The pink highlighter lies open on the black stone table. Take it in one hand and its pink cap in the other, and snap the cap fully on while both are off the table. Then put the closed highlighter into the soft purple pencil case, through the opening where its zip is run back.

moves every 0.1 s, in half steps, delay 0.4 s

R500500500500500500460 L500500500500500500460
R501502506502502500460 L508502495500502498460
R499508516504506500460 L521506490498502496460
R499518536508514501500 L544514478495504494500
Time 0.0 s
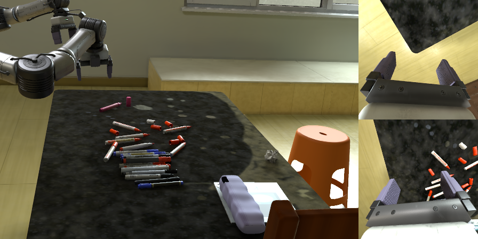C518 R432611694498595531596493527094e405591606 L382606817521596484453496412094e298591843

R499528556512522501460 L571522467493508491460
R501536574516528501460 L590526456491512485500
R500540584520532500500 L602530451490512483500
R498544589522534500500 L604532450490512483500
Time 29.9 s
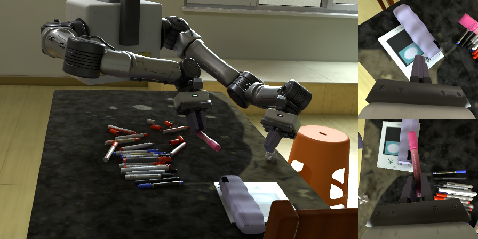C518 R523624602525577441408500461015e441572589 L570629585455571445422500563000e567614687

B508527467
B506522473
B504517478
B502512484
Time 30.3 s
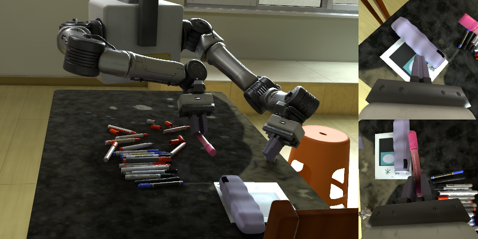C518 R523624596517577438403500474015e440572595 L567629572448571452432500574000e579614673

B501507490
hold
hold
hold
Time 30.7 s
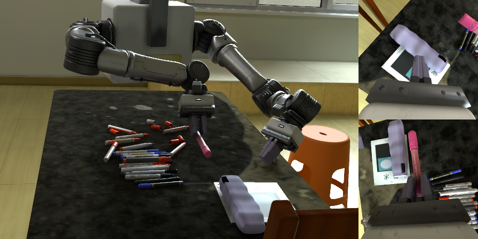C518 R522624594511577437402500482015e440572599 L564629566444571456439500579000e585614666

R500502500 L493508495
R504506502 L487520487
R506512501 L473538472
R508516503 L462552461500502500500
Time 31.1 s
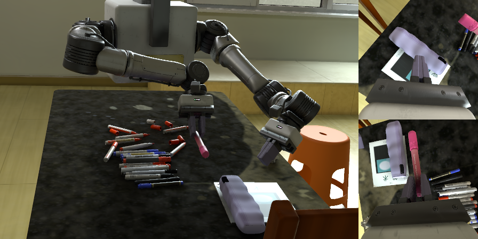C518 R521624593510577437401500484015e439572600 L563629565443570457440500580000e585614664

R512524503 L456566458
R514528505502502500500 L460572461
R516532505 L474564474
R517530507 L487548489
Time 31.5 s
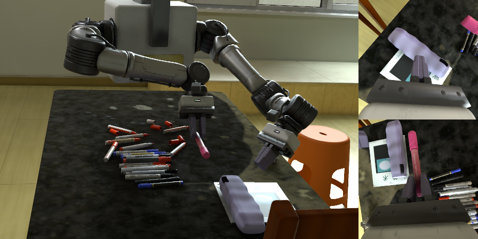C518 R522625594510577437401500484015e440573600 L561633562443570457440500580000e582614662

R514526505 L498534496
R512520503 L500526498
R508514501 L500516498
R504508500500502500500 L498508498
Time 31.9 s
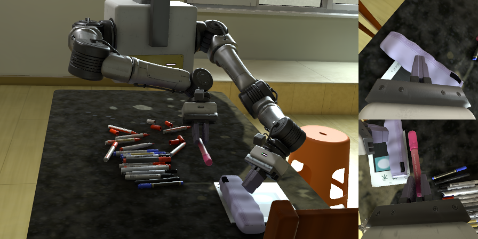C518 R524630594510577437401500485015e444576601 L553646555443570458441500581000e571612655

R502504500
R500502502 L498506502
hold
hold
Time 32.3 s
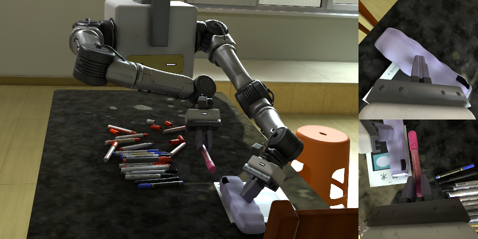C518 R527635595510577437401500485015e446579602 L552651554443570458441500581000e568612654

R502496504506500501500
R505490508510500501500
R511482513520500502500
R516478517528500503500
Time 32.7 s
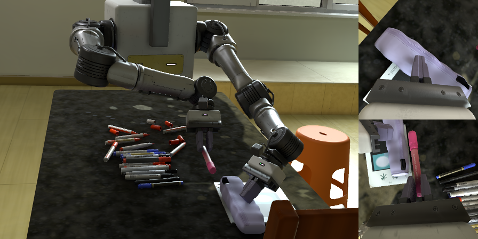C518 R527635595509577437401500486015e447580602 L552651554443570458441500581000e568612654

R520474518535500505500
R522472518539500505500
R524472518539502505500
R523474514539502505500
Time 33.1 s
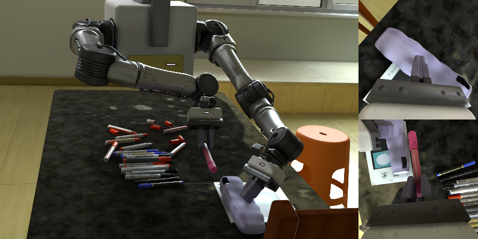C518 R528634596508582443401500486015e447579602 L552651554443570458441500581000e568612654

R523476512539500505500
R523476510539500505500
R523478506539500505500
R522480504539502505500
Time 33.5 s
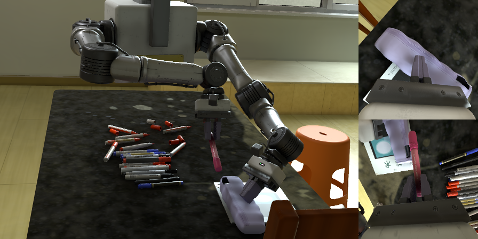C518 R533628600505594466401500486015e450578602 L552651554443570458441500581000e568612654

R522486498539502505500
R522490494539500505500
R514502481537500505500
R509512469532500503500
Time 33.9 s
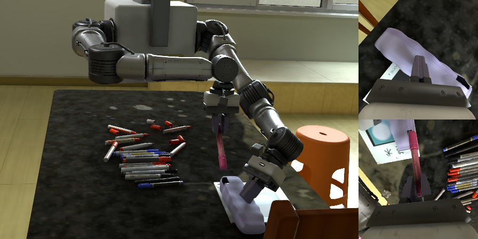C518 R538623602501600493401500487015e455579604 L552651554443570458441500581000e568612654

R503516472524502502500
R500514482514500503500
R499514490506500501500
R499516494
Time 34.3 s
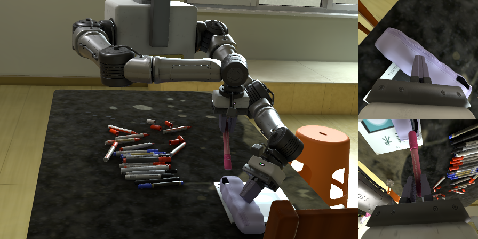C518 R542621600497597523401500487015e465582608 L552651554443570458441500581000e568612654

R500518496
R500516498
R500512498
R496508498
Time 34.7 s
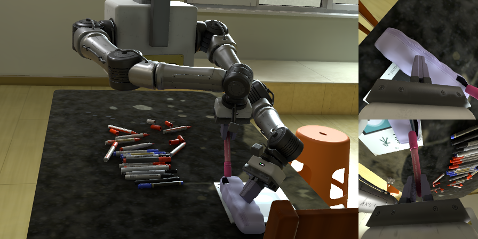C518 R543624596496594533401500488015e468584609 L552651554443570458441500581000e568612654

R492506499
R490504497
R490502497
R490504497
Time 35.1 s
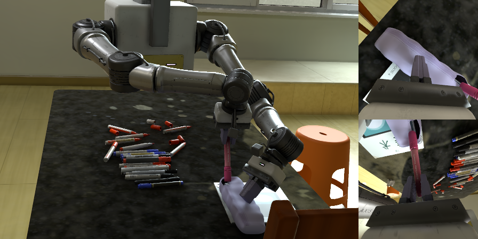C518 R543627595496595532401500488015e468585610 L552651554443570458441500581000e568612654

R492506499
R496508498
R498512500
R500516500
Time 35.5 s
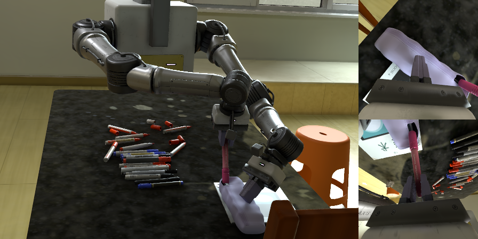C518 R541628594496595532401500488015e466586609 L552651554443570458441500581000e568612654

R500520498
R500520496
R500514498
R502508498
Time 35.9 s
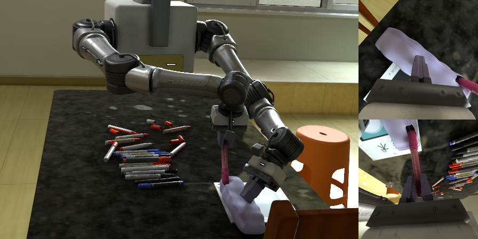C518 R541629594497595532401501487015e466586609 L553651554443570458441501581000e568612654

R500504500498500500500
hold
hold
R500500500
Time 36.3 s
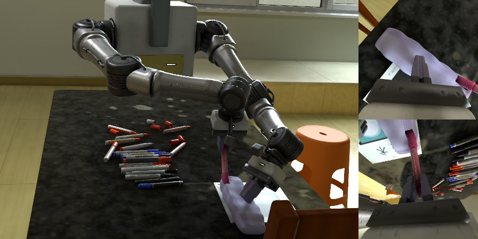C518 R541632593496595532401500488015e467587609 L553651554443570458441501581000e568612654

hold
hold
R500502500498500498500
R500504500496500498500
R498506500492500499500
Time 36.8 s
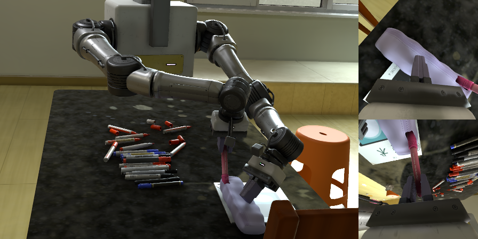C518 R541632593496595532401499488015e467587609 L553651554443570458441501581000e568612654

R498508504486498497500
R499512508476498496500
R497518512470500497500
R497522514465500495500
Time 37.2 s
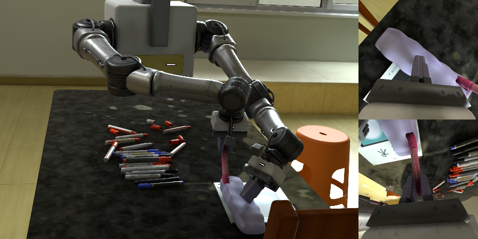C518 R541632593496595530401500488015e466587609 L553651554443570458441501581000e568612654

R497526514463500495500
R497528514461500495500
R497528512461500495500
R499530510461500495500
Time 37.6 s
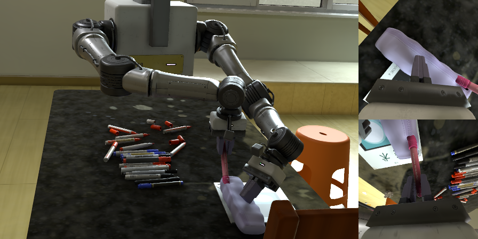C518 R540636595499600509401500487015e461587607 L553651554443570458441501581000e568612654

R499530506461500495500
R498532502461500495500
R498532498462500497500e510498503
R500532496466500497500
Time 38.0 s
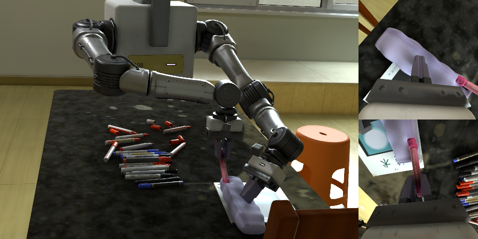C518 R540641597502599485401500487015e458587605 L553651554443570458441501581000e568612654

R501526492472500497500
R501518490480500498500
R501510490486500499500
R499506494
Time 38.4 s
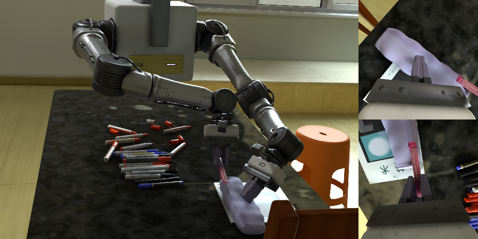C518 R540648597505590457401500487015e459587606 L553651554443570458441501581000e568612654

hold
R498500500
hold
hold
